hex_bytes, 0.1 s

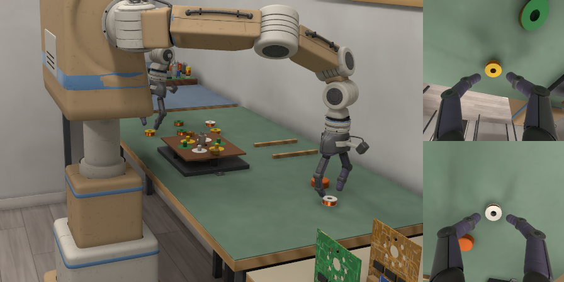R 307 501 1258, 0 100 0, -78 0 -62, 47, tips 0 -32 146, 0 31 147. L -192 501 1808, -15 98 -14, 69 0 -73, 46, tips 0 32 146, 0 -31 146. Base. Camera 543, 1 30 96, 100 -3 0

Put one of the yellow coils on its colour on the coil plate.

7F9803857800800800B4F80080080080080080081780185F800800800B37800800800800800800800800800
